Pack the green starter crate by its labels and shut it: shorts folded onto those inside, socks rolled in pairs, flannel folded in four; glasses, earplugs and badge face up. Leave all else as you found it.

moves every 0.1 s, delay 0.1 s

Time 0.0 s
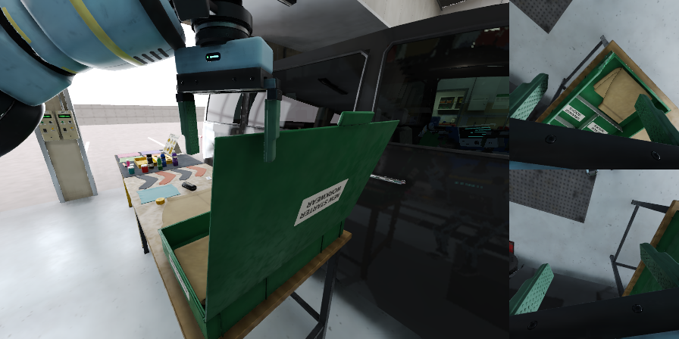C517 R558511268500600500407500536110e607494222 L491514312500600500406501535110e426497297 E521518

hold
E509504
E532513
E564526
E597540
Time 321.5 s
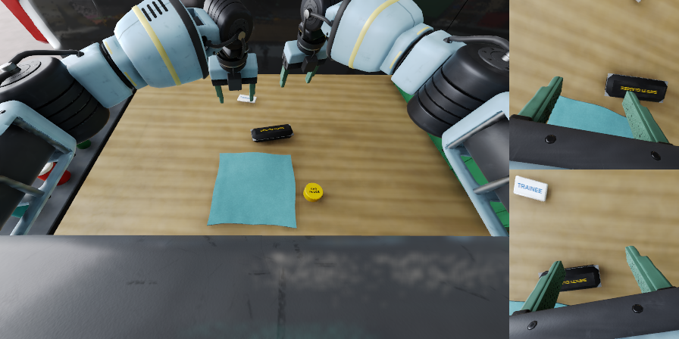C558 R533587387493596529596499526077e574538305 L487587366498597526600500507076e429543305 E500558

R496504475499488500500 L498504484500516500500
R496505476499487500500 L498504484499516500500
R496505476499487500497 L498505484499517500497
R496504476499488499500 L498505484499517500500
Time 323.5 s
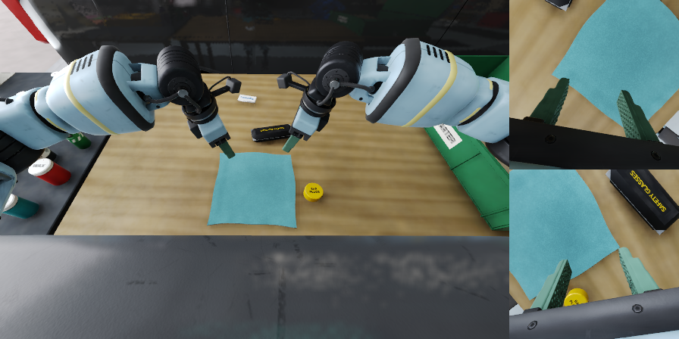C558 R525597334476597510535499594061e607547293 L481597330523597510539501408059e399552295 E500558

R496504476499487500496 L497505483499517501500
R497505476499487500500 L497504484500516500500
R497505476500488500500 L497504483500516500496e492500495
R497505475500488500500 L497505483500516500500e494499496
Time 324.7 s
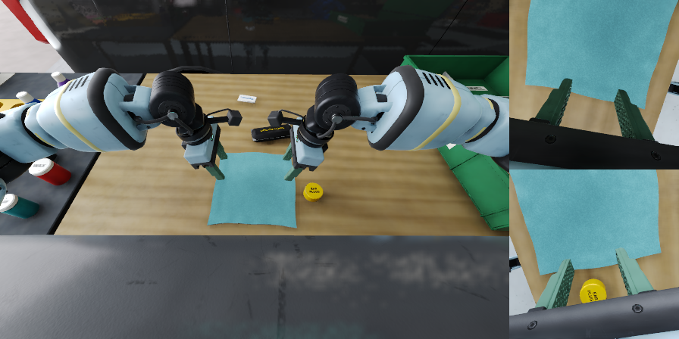C558 R523605315476597501503500600054e609549292 L479605317524597499497500400055e394554292 E500558

R499534499 L499534500
R499534498 L499534499500501500500
R499533498500501500500 L498532500
R499524499e498509499 L499524500
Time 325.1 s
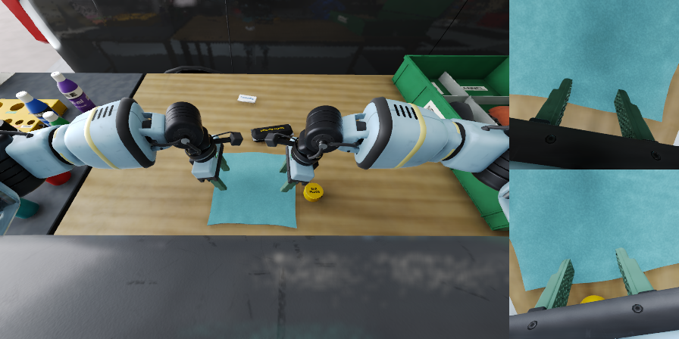C558 R522620314476597501504500600054e608557291 L478620317524597499495500400055e394562290 E500558

R500515499 L500515500
R500511500 L500511500
R500511499 L500510500
R500506500500500500497 L500506500
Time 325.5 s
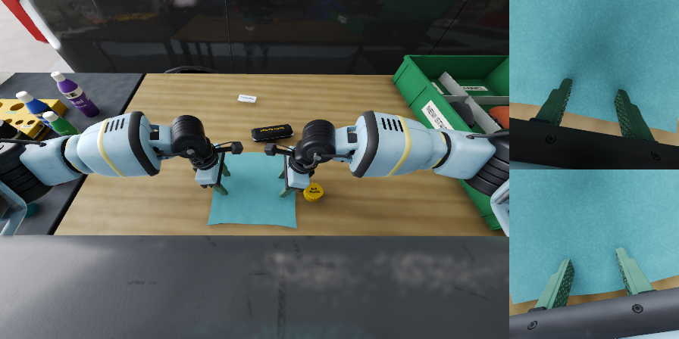C558 R522627314476597501505500600054e607561290 L478627317524597499495500400055e394566289 E500558

R500505500500500500509 L500503500500500500497
R500505500500500500490 L500502500500500500490
L500502500499500500490
hold
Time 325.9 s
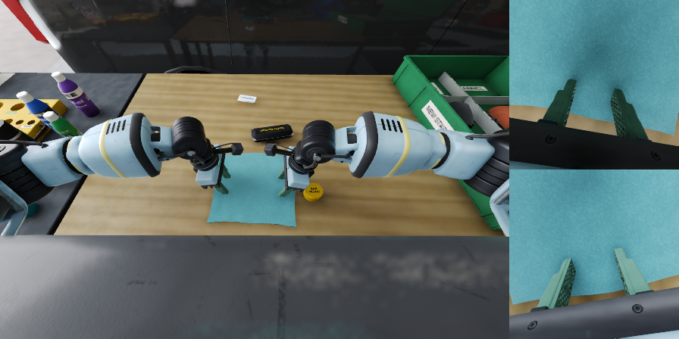C558 R522627314476597501505500600044e607561290 L478627317524597499495500400042e395566289 E500558

R501504500500500500497 L500502500500500500500
hold
hold
R501504500500500500490 L500502500499500500490
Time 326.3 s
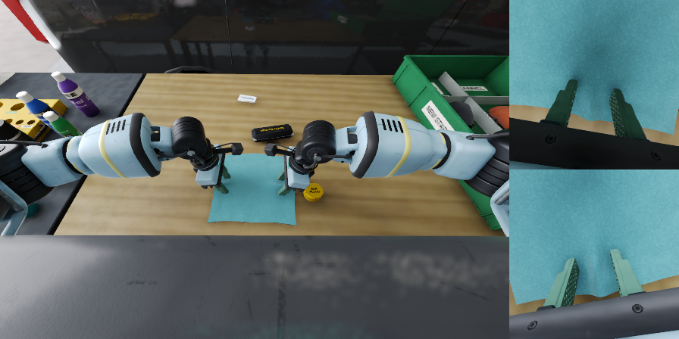C558 R522627314475597501505500600041e608561290 L478627317524597499495500400042e395566289 E500558

hold
L499502500500500500497
hold
hold
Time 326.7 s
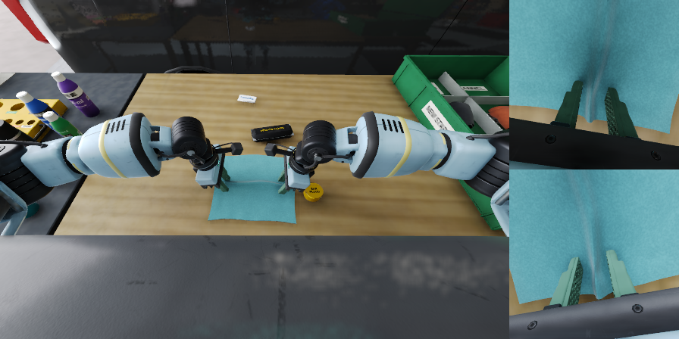C558 R522627314475597501505500600031e608561290 L478627317524597499495500400030e394566289 E500558

R501504500500500499490 L500502500500500500490
L500502500500500500490
R501504500500500500497
hold
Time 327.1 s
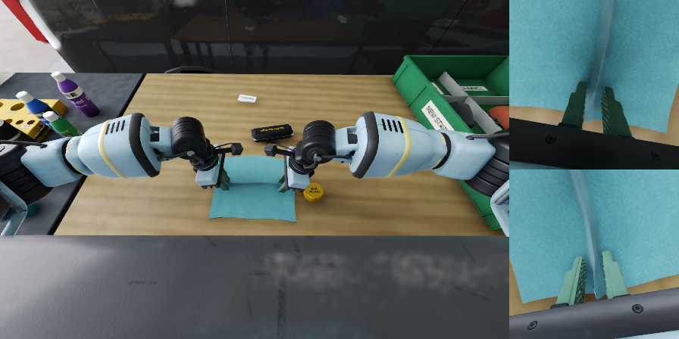C558 R522627314475597502505500600019e608561290 L478627317525597499495501400020e394566289 E500558

R501504500499500499490 L500502500499500501490
hold
hold
hold
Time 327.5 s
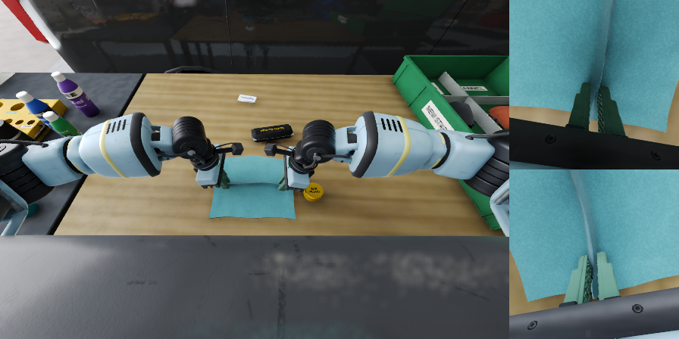C558 R522627314476597501504500600010e607561290 L478627317524597499495500400011e395566289 E500558

R501504500500500500495 L499502500500500500495
R501504500500500500495 L499502500500500500495
hold
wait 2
R501504499500501500490 L500501500499499500490
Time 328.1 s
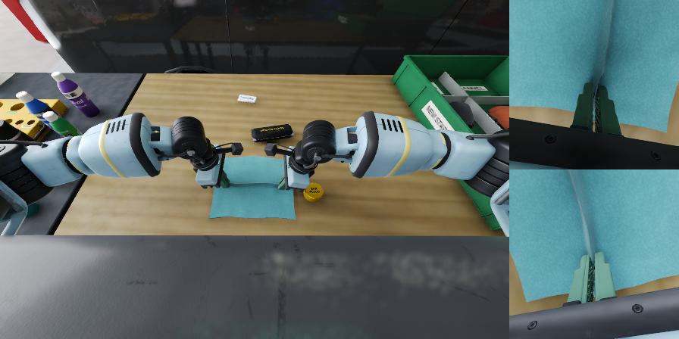C558 R522627315475597501504500600005e608561290 L478627317524597499494500400005e395566289 E500558

hold
R501504499499500499500 L499502500500500500500
hold
hold
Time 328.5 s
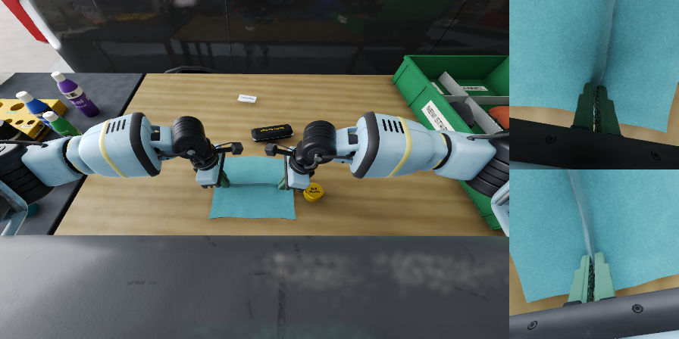C558 R522627315475597502505500600004e608561290 L478627317524597499495500400004e395566289 E500558

hold
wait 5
R501497500 L500495500
R501490500 L499488501
R500485501500500500500 L499484502
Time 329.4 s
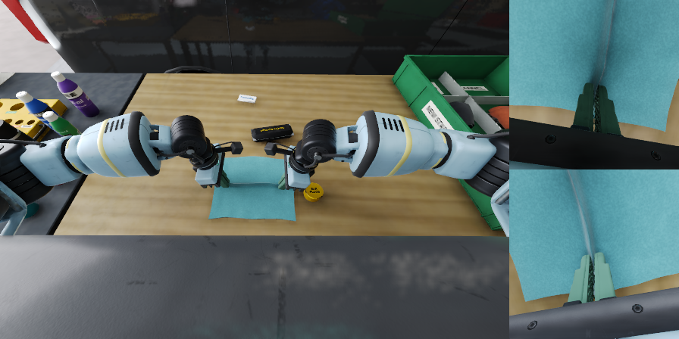C558 R522626314476597501505500600004e608561290 L478626317524597499495500400004e394566289 E500558

R500483502 L500483501e499488503
R500481503 L500481503
R500478504 L499478505
R500478505 L499478505
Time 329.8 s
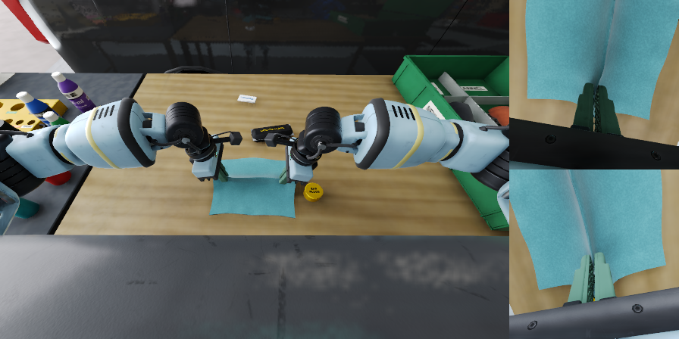C558 R522618315476597501505500600004e608557291 L478618318524597499495500400004e394562290 E500558

R500478505 L500478505
R501478505 L500478504
R501478506 L500478506
R500479511 L500480511
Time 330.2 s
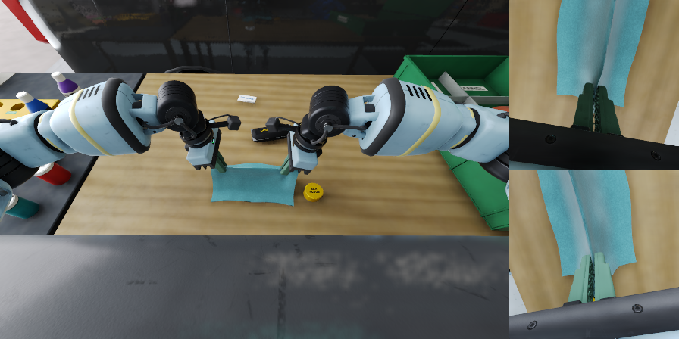C558 R522608318476597501505500600004e608553292 L478608320525597499495500400004e394557291 E500558

R500481517 L500481518
R500482520 L500482520
R501484520e494488505 L500484520
R501489521 L500489521
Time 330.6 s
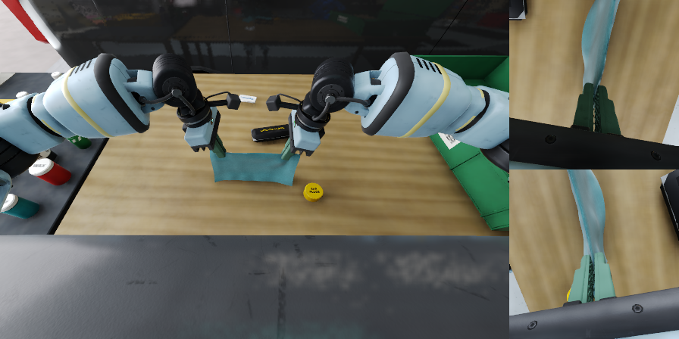C558 R522599325476597501505500600004e606549293 L478599327525597498495500400004e396553294 E500558

R501495522 L501495522
R500498523 L501498523
R500498522 L500498521
R500499513 L500499513
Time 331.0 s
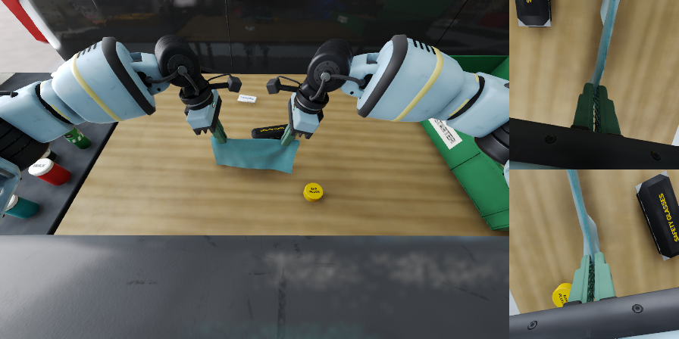C558 R522597335476597501505500600004e603546296 L478597337525597498495500400004e401551296 E500558

hold
hold
hold
R501500500
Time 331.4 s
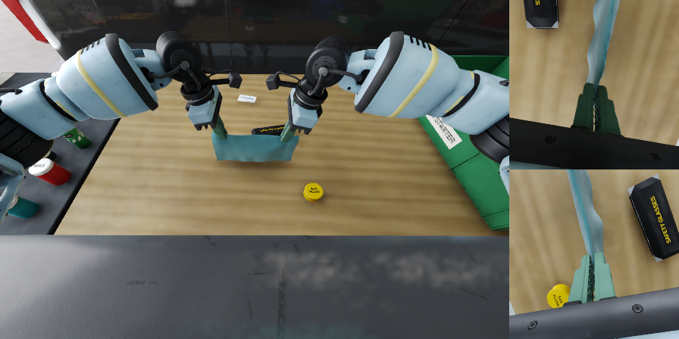C558 R522597337476597501505500600004e601546296 L478596339524597499495500400004e402551297 E500558

hold
hold
hold
hold
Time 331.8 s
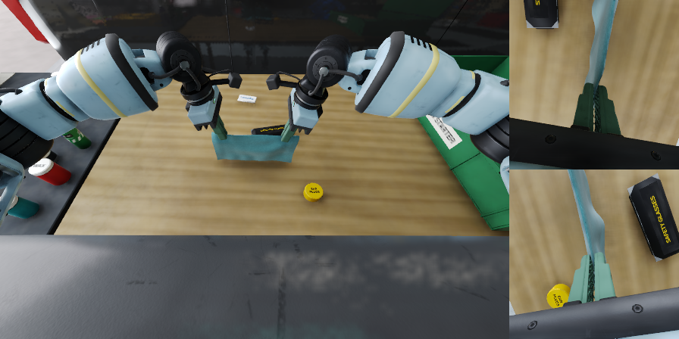C558 R522597337476597501505500600004e602546296 L479596339525597499495500400004e402551297 E500558

hold
hold
hold
hold
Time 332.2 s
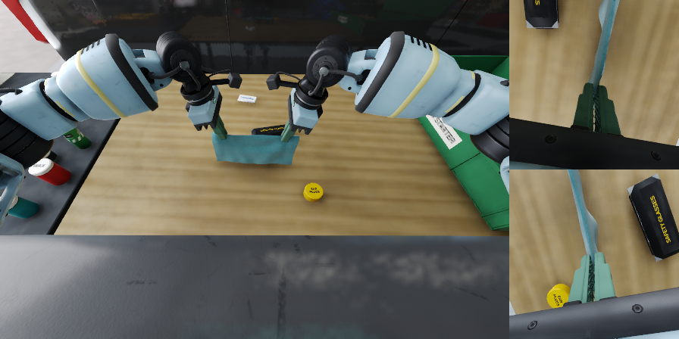C558 R522597337476597501505500600004e602546296 L479597339525597499495500400004e402551297 E500558

hold
hold
hold
hold
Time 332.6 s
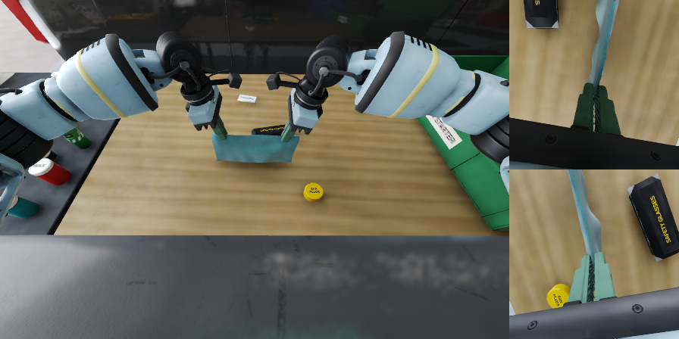C558 R522597337476597501505500600004e602546296 L479597339525597499495500400004e402551297 E500558

hold
R500500500
hold
hold
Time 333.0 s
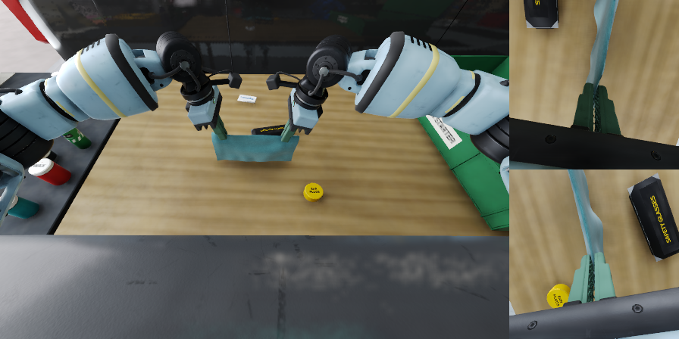C558 R522597337476597501505500600004e602546296 L479597339525597499495500400004e402551297 E500558

hold
hold
hold
hold
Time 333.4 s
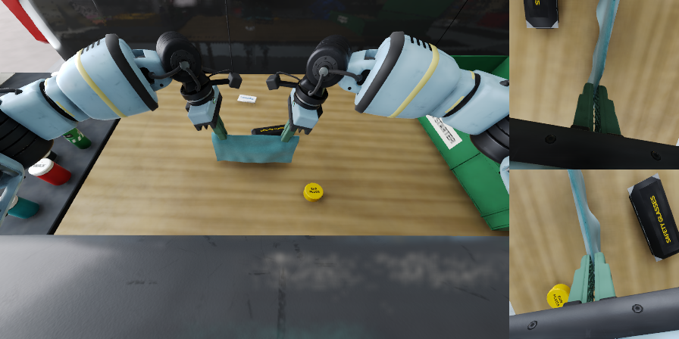C558 R522597337476597501505500600004e602546296 L479597339525597499495500400004e402551297 E500558

hold
R500506496502500500500 L499506496503500500500
R500511492505500500500 L499511492505500500500
R500513490506500500500 L500513490505500500500
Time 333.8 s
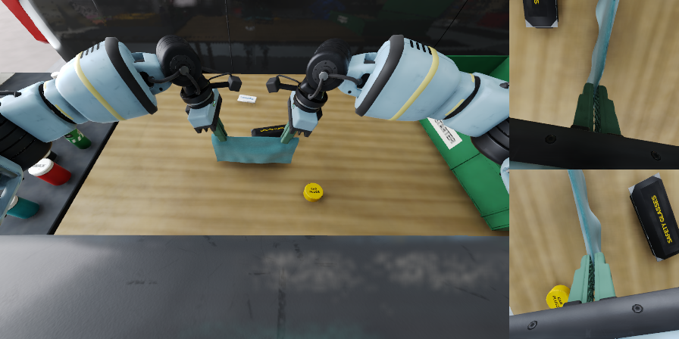C558 R522599336476597503505498600004e602546296 L478598338524597501495503400004e401551297 E500558

R500513490506500500500 L500512491506500500500
R500513489506500500500 L500513490506500500500
R500512488506500500500 L499513487506499500500
R500512487506500500500 L499512486506500500500
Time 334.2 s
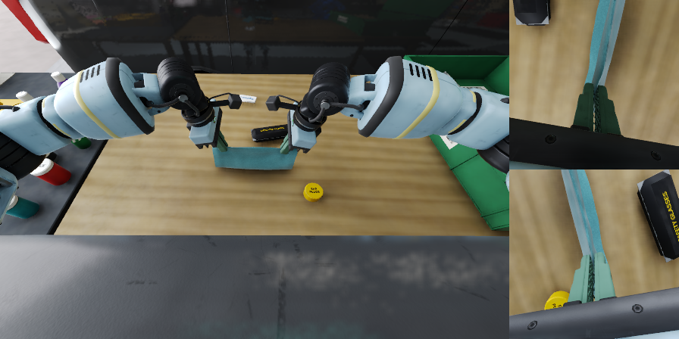C558 R522604331476596512505488599004e606549294 L478604334524597509495511401004e397554294 E500558

R500513486506500500500 L500512486506500500500e491503494
R500512486506500500500 L500512487507500500500
R500512486506500499500 L500512487507500500500
R500513486507500499500 L499512485506500500500
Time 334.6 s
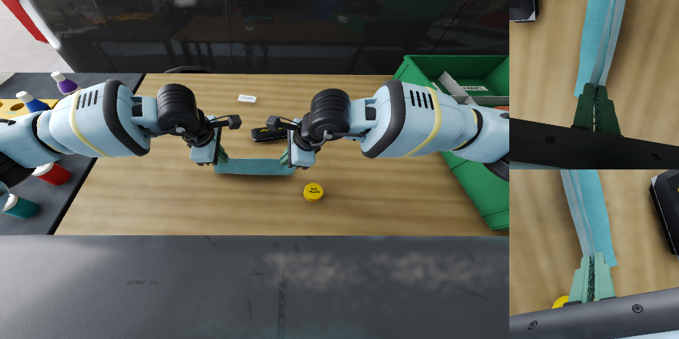C558 R522609325476595521505480598004e609552291 L478609327524595519495521402004e394556291 E500558

R500513485507500500500 L499513485507500500500
R500513484507500500500 L499513485507500500500
R500513484507500500500e503508496 L500513484507500500500
R500513485507500499500 L500513484507500500500
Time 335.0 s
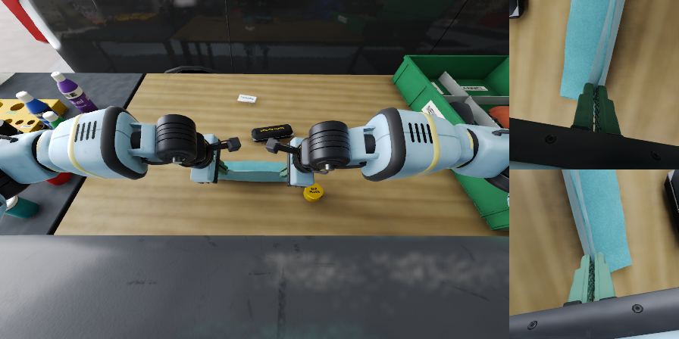C558 R522615318476592530505470595004e611556289 L478615321524593528495530405004e391560288 E500558

R500513484507500499500 L499513484507500500500
R500511484507500500500 L499511485507500499500
R500509485506500500500 L500510485506500499500
R500509485506500500500 L500509485505500500500
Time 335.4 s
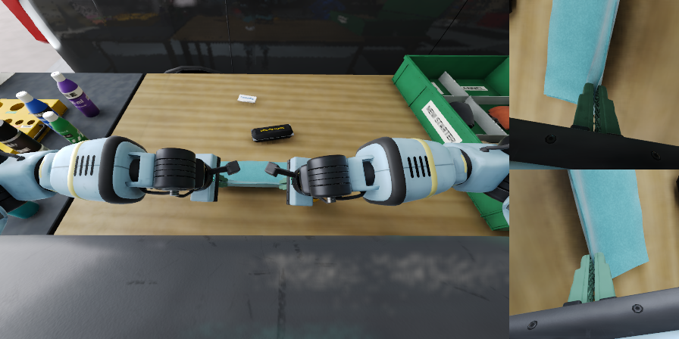C558 R522620311476589539505460592004e611561288 L478620314525589537495540408004e389565285 E500558

R500509486506500500500 L500509486505500500500
R500510485506500500500 L500510485506500500500
R500509486505500500500 L499508486506499500500
R500505491503500500500 L499505492
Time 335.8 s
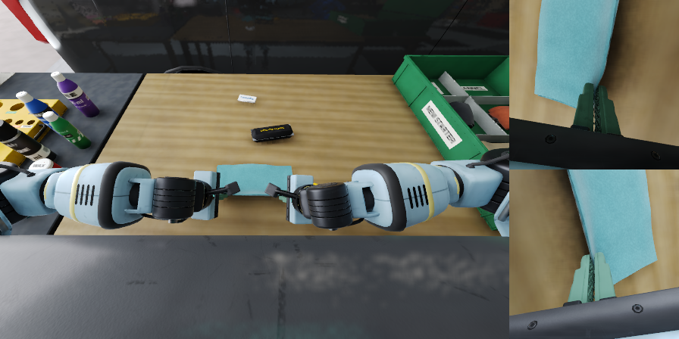C558 R521625304476585547505453588004e611567285 L478625307525586545495547412004e388571282 E500558

L500502498
hold
L500500500
R500500500500500500510 L500500500500500500510
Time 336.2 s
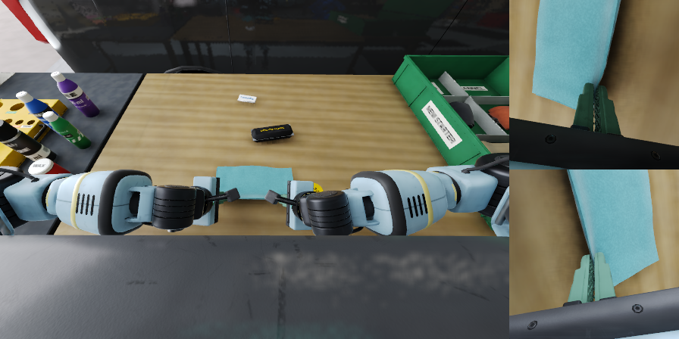C558 R521625303476584548505452587004e611569285 L478625306525585546496548413004e388573281 E500558

R500500500499500500505 L500499499499500500505
R501500499498500500504 L500499498498500500505
R500499498498500500500 L500499498498500500500
R500498497498500500507 L500499497498500500512
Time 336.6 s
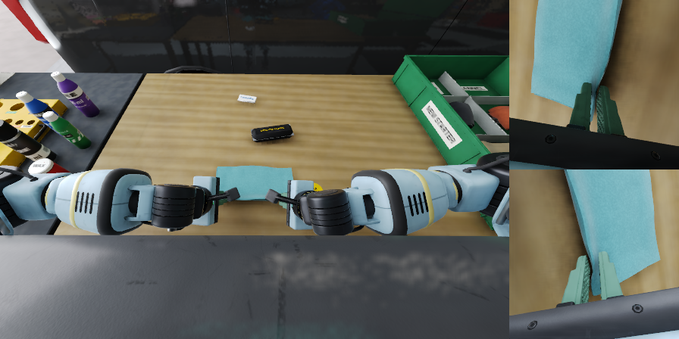C558 R522625303476585546505453588016e611569285 L478625305525586544496547412015e388572281 E500558

R500498494496500500500 L500498494496500500500e500494503
R500499491495500500506 L499499491495500500505
R499499490494500500500 L500499490495501501500
R499499489494500500503e499495503 L500499489494500501503
